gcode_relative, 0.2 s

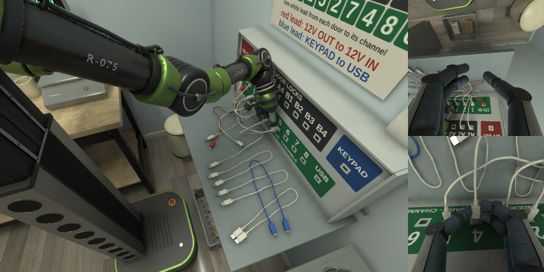R 639 27 96, 18 5 -98, -9 100 4, 11, tips 0 -14 145, 12 15 146, -12 13 147. L 252 259 164, 37 -8 -93, 21 98 0, 24, tips 0 21 145, 12 -20 147, -12 -20 146. Base. Camera 267 -428 657, 16 62 -76, 95 -30 -5

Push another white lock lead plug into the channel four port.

T1 G91 G1 X4.3 Y0.0 Z0.5 A0.0 B0.0 C0.0 S0.2
T2 G91 G1 X-0.4 Y0.1 Z0.1 A0.0 B0.0 C0.0 S23.5
